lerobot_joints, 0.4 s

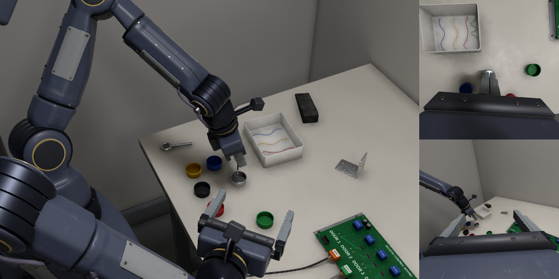R joints 43 -20 -2 142 76 72 48, 334 -212 295, 75 64 -14, 64 -77 -5, 110. L joints 7 39 34 110 114 -44 51, 478 77 75, 29 -9 -95, -29 -96 0, 1. Torso joints 419. Camera 4 -724 1049, 32 64 -70, 88 -47 -3
{"right_j1.pos": 43.3, "right_j2.pos": -19.9, "right_j3.pos": -2.0, "right_j4.pos": 141.8, "right_j5.pos": 75.9, "right_j6.pos": 72.0, "right_j7.pos": 48.2, "right_grip.pos": 100, "left_j1.pos": 7.3, "left_j2.pos": 38.8, "left_j3.pos": 34.3, "left_j4.pos": 110.2, "left_j5.pos": 114.4, "left_j6.pos": -44.4, "left_j7.pos": 51.4, "left_grip.pos": 1, "t1.pos": 419.0}

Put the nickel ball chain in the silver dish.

{"right_j1.pos": 43.3, "right_j2.pos": -19.9, "right_j3.pos": -2.0, "right_j4.pos": 141.8, "right_j5.pos": 75.9, "right_j6.pos": 72.0, "right_j7.pos": 48.2, "right_grip.pos": 100, "left_j1.pos": 6.7, "left_j2.pos": 40.7, "left_j3.pos": 32.3, "left_j4.pos": 110.7, "left_j5.pos": 111.4, "left_j6.pos": -42.4, "left_j7.pos": 53.9, "left_grip.pos": 0, "t1.pos": 419.0}
